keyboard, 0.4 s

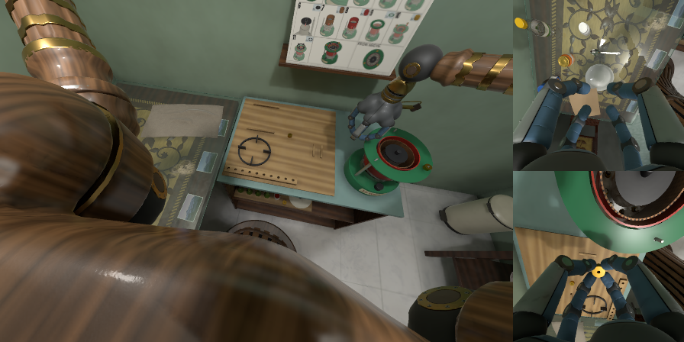R 409 560 427, -1 100 0, -74 -1 -67, 19, tips 0 -19 178, 20 0 178, 0 19 178, -19 0 178. L -694 345 168, -1 100 0, 69 0 72, 50, tips 0 35 179, 35 0 178, 0 -34 179, -35 0 179. Base. Camera 1556, 0 91 42, 100 0 0

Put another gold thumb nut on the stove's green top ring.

R> d52 r24 w8 q17 x15
